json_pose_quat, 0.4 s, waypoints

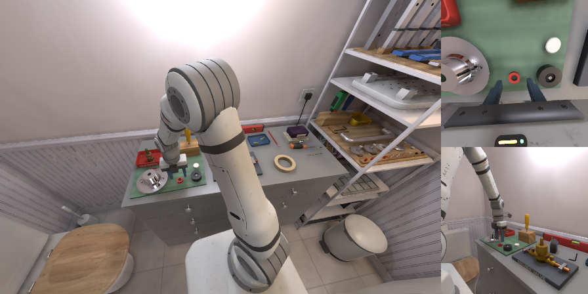R 459 208 58, 0 0 -100, -6 -100 0, 53. Base. Camera 2 127 664, 68 -20 -70, -28 -96 0
{"arm": {"position": [0.459, 0.208, 0.058], "rotation": [0.001, 1.000, -0.031, 0.001], "gripper": 0.053}, "base": [0.000, 0.000, 0.000]}

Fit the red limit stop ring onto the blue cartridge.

{"arm": {"position": [0.459, 0.208, 0.025], "gripper": 0.042}, "base": [0.000, 0.000, -0.001]}
